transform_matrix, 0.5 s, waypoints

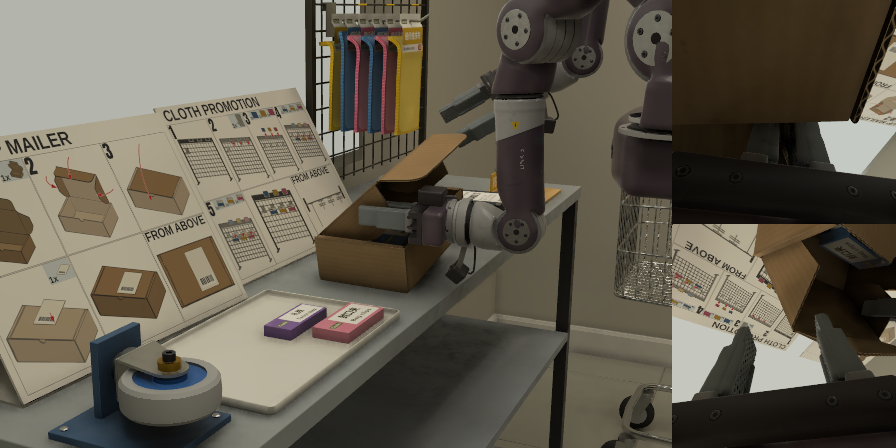R 432 -108 228, 79 34 -50, -59 65 -48, 58. L 488 102 118, 100 10 1, -9 99 -10, 15. Base. Camera -54 1307 415, 43 -87 -23, -90 -44 0
right matrix: -0.166 -0.586 0.793 0.432 -0.677 0.653 0.340 -0.108 -0.717 -0.480 -0.505 0.228; gripper: 0.058
left matrix: 0.024 -0.093 0.995 0.488 -0.102 0.990 0.095 0.102 -0.995 -0.104 0.014 0.118; gripper: 0.015
base: 0.000 0.000 0.000

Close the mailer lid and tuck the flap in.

right matrix: 0.237 -0.713 0.660 0.437 -0.929 0.033 0.369 0.004 -0.285 -0.701 -0.654 0.252; gripper: 0.062
left matrix: 0.035 -0.059 0.998 0.487 -0.081 0.995 0.061 0.092 -0.996 -0.083 0.030 0.119; gripper: 0.005
